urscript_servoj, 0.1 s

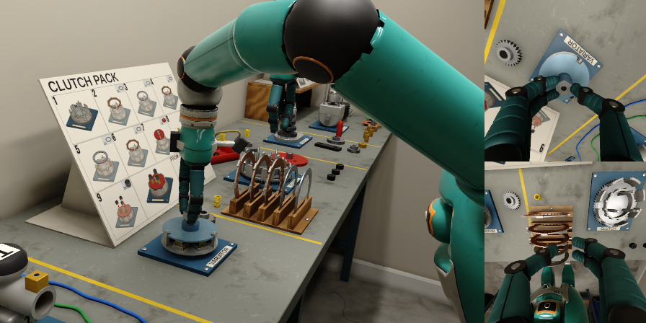R joints 140 62 -80 96 115 -98 159, 497 -117 184, 0 0 -100, -4 -100 0, 20, tips 0 -19 145, 12 18 146, -12 18 147. L joints 150 60 -119 91 -57 72 166, 560 164 79, 0 -1 -100, -49 87 -1, 15, tips 0 16 144, 12 -17 146, -12 -16 145. Torso joints 341. Base. Camera 277 854 406, 27 -91 -30, -95 -31 10
servoj([2.4406, 1.0875, -1.4027, 1.6794, 2.0038, -1.7168, 2.7690]) # right
rq_move(215) # right
set_thumb([0.000, -0.019, 0.145]) # right
set_index([0.012, 0.018, 0.146]) # right
set_middle([-0.012, 0.018, 0.147]) # right
servoj([2.6238, 1.0492, -2.0834, 1.5895, -1.0020, 1.2500, 2.9044]) # left
rq_move(224) # left
set_thumb([0.000, 0.016, 0.144]) # left
set_index([0.012, -0.017, 0.146]) # left
set_middle([-0.012, -0.016, 0.145]) # left
set_torso([0.341])
set_base([0.000, 0.000, 0.0000])

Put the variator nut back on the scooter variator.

servoj([2.6198, 1.0490, -2.0844, 1.5920, -1.0048, 1.2454, 2.9052]) # left
rq_move(255) # left
set_thumb([0.000, -0.002, 0.136]) # left
set_index([0.012, 0.000, 0.139]) # left
set_middle([-0.012, -0.002, 0.140]) # left
set_base([0.000, 0.000, 0.0002])
